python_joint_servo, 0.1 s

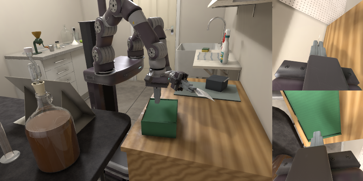R joints 17 20 25 94 0 41 -117, 439 -307 154, 0 0 -100, 99 16 0, 0. L joints -37 51 15 96 4 -64 -77, 564 -173 173, 83 -54 -14, -25 -13 -96, 4. Torso joints 679. Base. Camera 720 -980 519, -46 79 -40, 88 48 -5
right.servo_j([0.300, 0.352, 0.428, 1.642, -0.001, 0.722, -2.034])
right.gripper.move(0.000)
left.servo_j([-0.645, 0.893, 0.261, 1.681, 0.068, -1.124, -1.337])
left.gripper.move(0.004)
torso.move(0.679)
base.move(0.000, 0.000, 0.000)

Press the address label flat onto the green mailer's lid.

right.servo_j([0.286, 0.512, 0.357, 1.501, -0.010, 0.765, -2.066])
left.servo_j([-0.672, 0.836, 0.330, 1.718, -0.078, -1.160, -1.210])
left.gripper.move(0.000)
torso.move(0.683)
